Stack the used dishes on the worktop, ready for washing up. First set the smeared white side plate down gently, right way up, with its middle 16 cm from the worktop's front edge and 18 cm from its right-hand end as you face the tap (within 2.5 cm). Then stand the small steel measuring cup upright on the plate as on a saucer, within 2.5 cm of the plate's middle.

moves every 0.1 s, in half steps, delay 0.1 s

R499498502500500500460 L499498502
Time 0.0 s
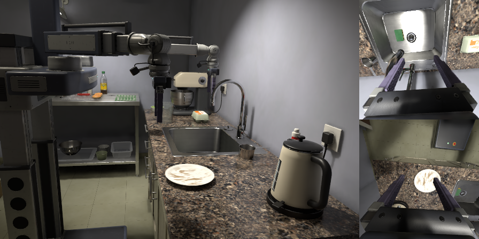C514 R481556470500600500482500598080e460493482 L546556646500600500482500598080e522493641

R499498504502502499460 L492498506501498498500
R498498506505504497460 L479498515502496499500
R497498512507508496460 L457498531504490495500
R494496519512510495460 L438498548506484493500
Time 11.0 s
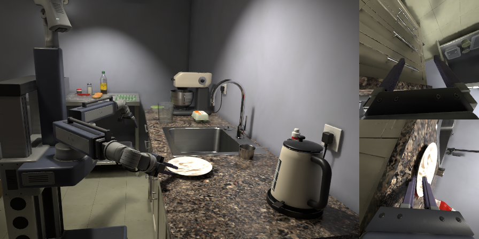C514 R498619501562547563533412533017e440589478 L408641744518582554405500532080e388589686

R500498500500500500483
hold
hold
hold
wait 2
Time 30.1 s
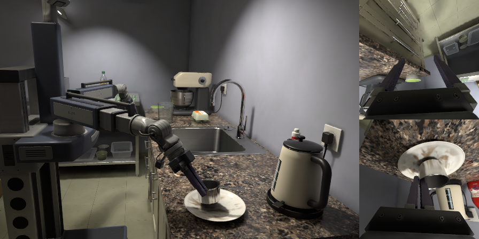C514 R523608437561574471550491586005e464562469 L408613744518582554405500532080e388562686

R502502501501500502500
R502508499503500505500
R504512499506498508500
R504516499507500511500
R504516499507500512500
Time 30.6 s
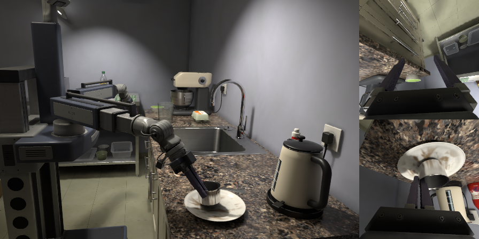C514 R523610437558577474550491586005e467562467 L408613744518582554405500532080e388562686

R502514501505500512519
R500510500
R500504500501500504500
hold
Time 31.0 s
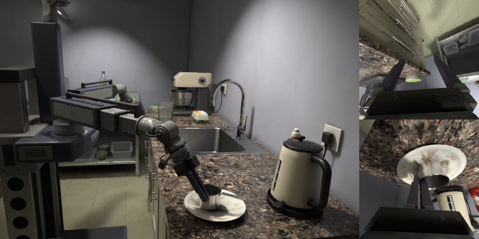C514 R524613436553581476551492586012e470562466 L408613744518582554405500532080e388562686

hold
hold
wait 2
R500492500499500496500
R498484501497500491500
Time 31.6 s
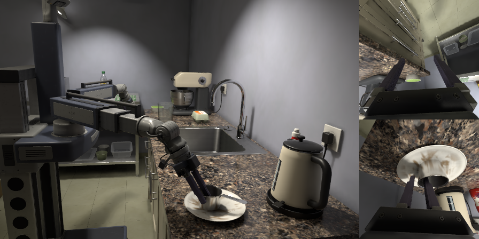C514 R524613436553581476551492586024e470562466 L408613744518582554405500532080e388562686

R493470504491500481500
R486458506489500474500
R469454514487500473500
R454454520488500476500
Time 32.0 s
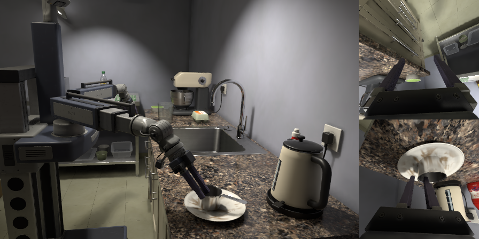C514 R521606437564571471550490586024e459562471 L408613744518582554405500532080e388562686

R440460528490500478500
R435466531492500483500
R446476526495500488500
R464484516496500493500
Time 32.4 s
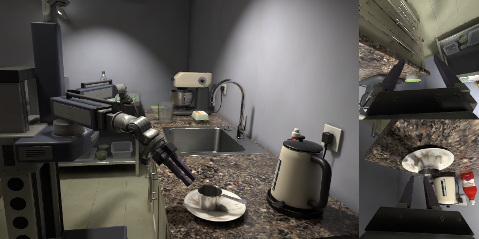C514 R509599443573559467548489587024e442562480 L408613744518582554405500532080e388562686

R484492506
hold
hold
hold
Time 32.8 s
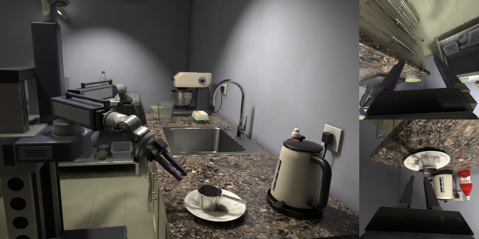C514 R505598445575557466548489587024e439562481 L408613744518582554405500532080e388562686

hold
hold
hold
hold
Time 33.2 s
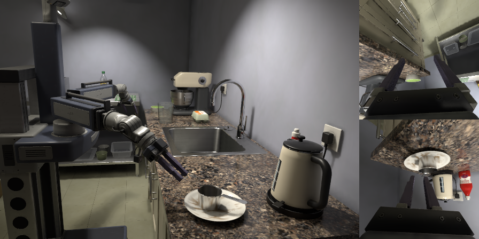C514 R505598445575557466548489587024e439562481 L408613744518582554405500532080e388562686

hold
hold
hold
hold
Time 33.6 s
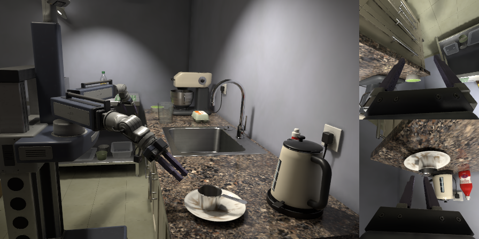C514 R505598445575557466548489587024e439562481 L408613744518582554405500532080e388562686

done
